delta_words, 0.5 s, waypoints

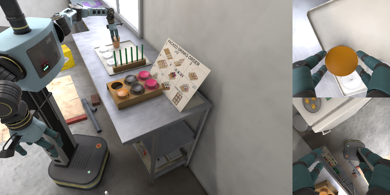R -328 510 286, 0 100 0, -100 0 5, 84, tips 18 -50 132, 19 50 131, -19 50 131, -19 -50 131. L -263 712 1473, 14 99 1, 10 0 -100, 61, tips 19 39 131, 19 -38 131, -19 -39 131, -19 40 131. Base. Camera 1698, 1 70 71, 100 -1 0

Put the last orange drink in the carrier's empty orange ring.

R right 0i500500500m500500500r500500500 L right 5 up 131 near 40 cw 2 close 15t500493499i500512499m500513499r500488499 B500500500
